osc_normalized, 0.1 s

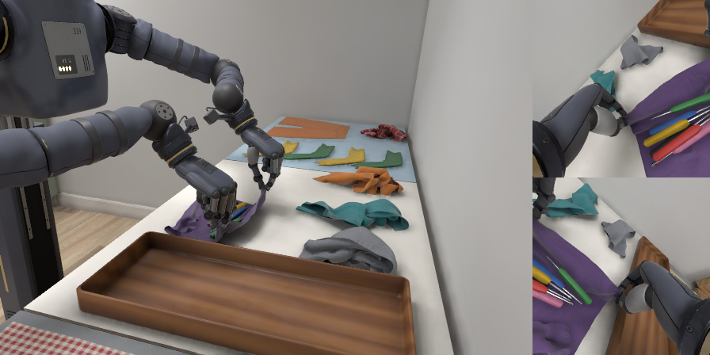R 515 -119 59, 4 0 -100, 100 0 4, 0, tips 15 40 123, 16 55 124, 7 45 64, -10 43 56, -22 42 52. L 548 88 68, 4 -1 -100, -98 17 -4, 0, tips 16 -39 123, 17 -53 124, 7 -45 62, -10 -43 56, -22 -41 51. Base. Camera 781 -744 401, -25 91 -34, 96 28 4

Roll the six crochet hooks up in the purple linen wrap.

[-0.032, 0.008, 0.016, 0.000, 0.000, 0.000, 1.00, 0.000, 0.000, 0.000, 0.000, 0.000, 0.000, 0.000, 0.000, 0.000, 0.000, 0.000, 0.000, 0.000, 0.000, 0.000, -0.036, 0.006, 0.017, 0.000, 0.000, 0.000, 1.00, 0.000, 0.000, 0.000, 0.000, 0.000, 0.000, 0.000, 0.000, 0.000, 0.000, 0.000, 0.000, 0.000, 0.000, 0.000, 0.000, 0.000, 0.000]
